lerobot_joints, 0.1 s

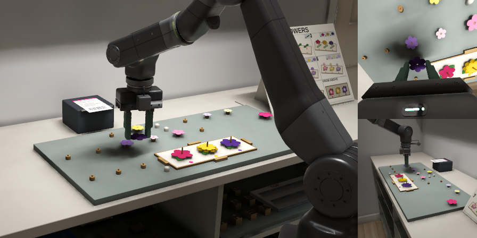R joints 21 44 72 0 64 30, 568 -262 74, 1 0 -100, -78 -63 -1, 43. Torso joints 377. Base. Camera 119 992 597, 25 -91 -34, -96 -28 5
{"j1.pos": 20.9, "j2.pos": 44.2, "j3.pos": 71.7, "j4.pos": 0.3, "j5.pos": 63.8, "j6.pos": 29.9, "grip.pos": 39, "t1.pos": 376.8, "forward.pos": 0.0, "left.pos": 0.0, "turn_left.pos": 0.0}

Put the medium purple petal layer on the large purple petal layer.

{"j1.pos": 25.4, "j2.pos": 41.6, "j3.pos": 76.5, "j4.pos": 0.0, "j5.pos": 62.1, "j6.pos": 28.7, "grip.pos": 37, "t1.pos": 376.8, "forward.pos": 0.2, "left.pos": 0.1, "turn_left.pos": 0.0}
